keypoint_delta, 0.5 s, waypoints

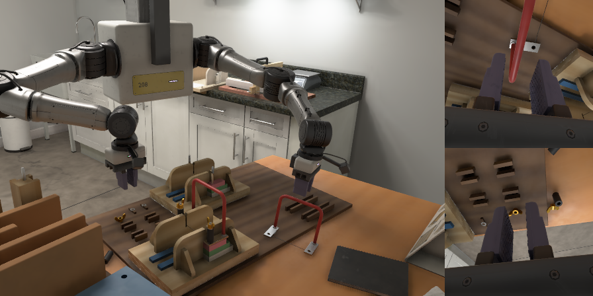R -247 488 989, 0 100 0, -75 0 -66, 18. L 248 525 1050, -10 99 1, -51 -4 -86, 30. Base. Camera 698, 1 36 93, 100 -3 0

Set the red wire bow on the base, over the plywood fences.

R500500500 L501543497501501500501501500 B500500500
